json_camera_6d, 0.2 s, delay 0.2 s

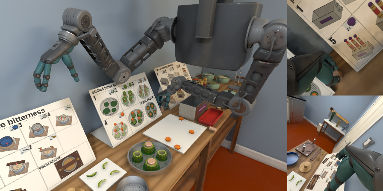R -279 -42 607, 0 92 40, -63 31 -71, 96, tips 15 -12 123, 21 106 124, 4 106 125, -13 107 122. L 127 74 1208, -10 95 31, 70 28 -65, 18, tips 16 -30 124, 23 -63 125, 6 -62 125, -10 -40 62. Camera 1427, 0 -92 -40
{"right": {"position": [-0.279, -0.042, 0.607], "rotation": [0.773, 0.253, -0.582, -0.635, 0.307, -0.709], "gripper": 0.096, "thumb": [0.015, -0.012, 0.123], "index": [0.021, 0.106, 0.124], "middle": [0.004, 0.106, 0.125], "ring": [-0.013, 0.107, 0.122]}, "left": {"position": [0.127, 0.074, 1.208], "rotation": [0.704, -0.152, 0.694, 0.704, 0.283, -0.652], "gripper": 0.018, "thumb": [0.016, -0.030, 0.124], "index": [0.023, -0.063, 0.125], "middle": [0.006, -0.062, 0.125], "ring": [-0.010, -0.040, 0.062]}}

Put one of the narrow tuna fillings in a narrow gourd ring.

{"right": {"position": [-0.279, -0.043, 0.607], "rotation": [0.773, 0.253, -0.582, -0.635, 0.307, -0.709], "gripper": 0.096, "thumb": [0.015, -0.012, 0.123], "index": [0.021, 0.106, 0.124], "middle": [0.004, 0.106, 0.125], "ring": [-0.013, 0.107, 0.122]}, "left": {"position": [0.128, 0.067, 1.205], "rotation": [0.704, -0.152, 0.694, 0.704, 0.283, -0.651], "gripper": 0.003, "thumb": [0.016, -0.037, 0.122], "index": [0.023, -0.059, 0.124], "middle": [0.006, -0.057, 0.124], "ring": [-0.010, -0.041, 0.058]}}
